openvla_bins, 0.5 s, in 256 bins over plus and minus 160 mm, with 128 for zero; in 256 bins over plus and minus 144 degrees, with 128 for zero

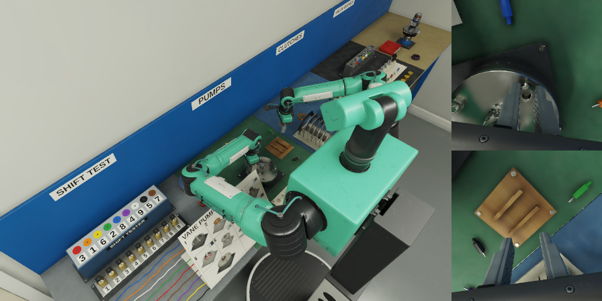R 297 -120 1562, 2 64 77, -17 -76 63, 32. L 115 80 1474, 1 64 77, -36 -72 60, 16. Base. Camera 1273, -2 -64 -77

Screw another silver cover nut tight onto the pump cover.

128 128 128 128 128 128 73 128 131 131 128 128 128 1 128 128 128
